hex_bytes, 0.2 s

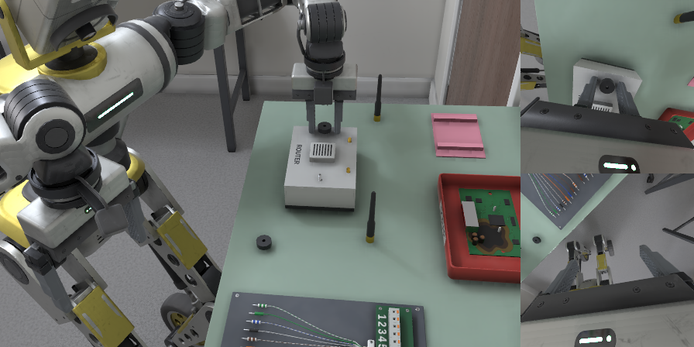R -223 512 440, 0 100 0, -56 0 -83, 110. L 73 651 869, 0 100 0, 99 0 -14, 35. Base. Camera 725, -5 66 75, 100 7 0

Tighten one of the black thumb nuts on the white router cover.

8008008008008008000008008008048038082D6AD7800800800
